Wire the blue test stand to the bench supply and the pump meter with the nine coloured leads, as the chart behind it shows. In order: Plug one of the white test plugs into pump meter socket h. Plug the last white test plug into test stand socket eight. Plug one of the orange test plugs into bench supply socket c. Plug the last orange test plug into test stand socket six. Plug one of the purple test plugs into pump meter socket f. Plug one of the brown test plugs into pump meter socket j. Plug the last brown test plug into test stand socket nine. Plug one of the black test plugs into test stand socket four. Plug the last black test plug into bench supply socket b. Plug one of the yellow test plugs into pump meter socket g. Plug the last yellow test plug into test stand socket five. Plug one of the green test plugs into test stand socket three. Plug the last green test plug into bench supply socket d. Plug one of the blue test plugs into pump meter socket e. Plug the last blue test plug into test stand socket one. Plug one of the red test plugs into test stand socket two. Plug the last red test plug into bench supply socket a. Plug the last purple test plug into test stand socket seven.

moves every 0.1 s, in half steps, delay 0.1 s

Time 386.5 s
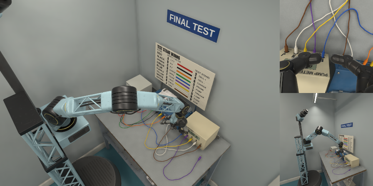C544 R561793454502600504424499565020t500477658i530624657m500521660r470625657e478656403

R575500408500498498500
R575502408
R575502408498498498500
R573506410
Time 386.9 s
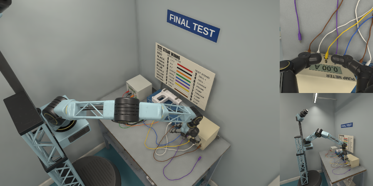C544 R577793435502600505423499564020t500477658i530624657m500521660r470625657e480667396

R573514412
R564528422498500500500e520578493
R546546445
R529554469498498498500
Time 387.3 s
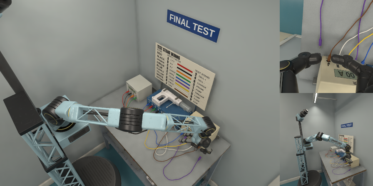C544 R591797418501600504423498563020t500477658i530624657m500521660r470625657e484681394

R514546488
R502530500
R500514502
hold
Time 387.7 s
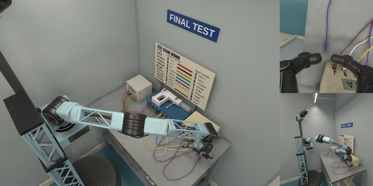C544 R594806415502600504422499563020t500477658i530624657m500521660r470625657e487691394

hold
hold
R498514500500502500500
R498532498500504500500
R496558498498506500500
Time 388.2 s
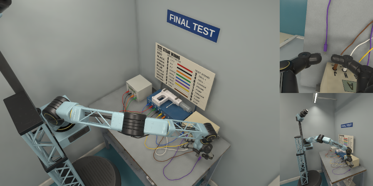C544 R593808415503600503423500563020t500477658i530624657m500521660r470625657e487691395

R496574498498508500500
R496578500
R498572498500504500500
R500552498
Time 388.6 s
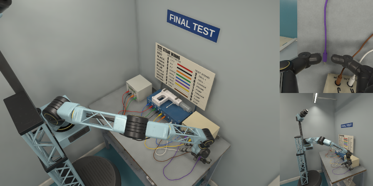C544 R593822414502600503425500567020t500477658i530624657m500521660r470625657e489700396

R498532500
R500514500
hold
hold
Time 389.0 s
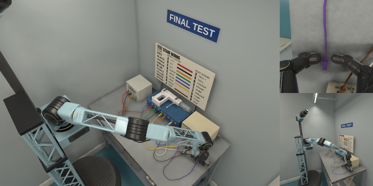C544 R593829414502600503426500567020t500477658i530624657m500521660r470625657e490705397

hold
Rt500501500m500498500
Rt500504500m500495500
Rm500495500
Rt500504500m500495500
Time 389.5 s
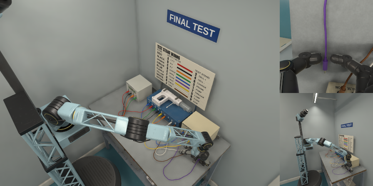C544 R593829414502600502426500567016t500479658i530624657m500518660r470625657e490705397

Rt500504500m500495500
Rm500495500
Rt500504500m500495500
Rt500504500m500495500
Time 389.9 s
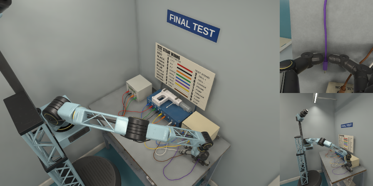C544 R593829414502600502426500567006t500483658i530624657m500512660r470625657e490705397

Rt500504500m500495500
Rt500505500
Rt500501499m500497499
Rt500503497i500497503m500494496r500496504
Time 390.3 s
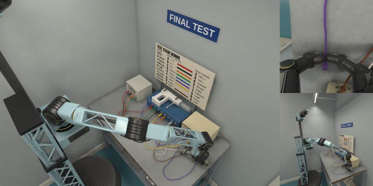C544 R593828414502600502426500567000t500487659i530624657m500509661r470625657e490705397

Rt500503497i500495505m500493496r500493506
Ri500493506
Rt500504498i500494505m500493496
Ri500496503r500494504
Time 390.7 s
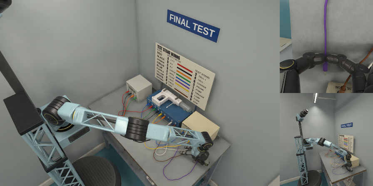C544 R593829414502600502426500567000t500487658i530619662m500507660r470619662e490705397

Rt500505498i500494504m500492496r500493505
R500492500t500505497i500493505m500491495r500492506
R500484500t500506497i500492506r500492505
R500472500i500492505m500490494r500493505
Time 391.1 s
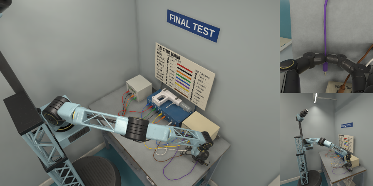C544 R593827414502600503426500567000t500487658i530614666m500507660r470612667e490705397

R498462500t500507496i500493504m500489493r500494503e494472490
R500462500i500494503m500488493r500494503e496480490
R500472500i500493504r500495503
R500488500t500508495i500492504m500487492r500493503
